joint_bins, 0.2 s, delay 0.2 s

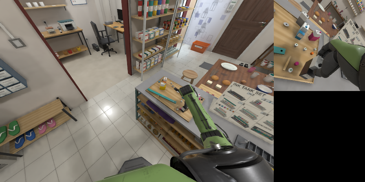R joints 11 39 90 -99 63, 435 -509 135, -21 -5 -98, 27 -96 -1, 35, tips 15 22 124, 24 72 125, 7 72 125, -10 43 56. Torso joints 866. Base. Camera 127 -18 759, 65 -14 -75, -21 -98 0

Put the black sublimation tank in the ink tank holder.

130 123 136 126 114 55 128 128 128 128 128 128 128 128 128 128 128 128 128 128 128 128
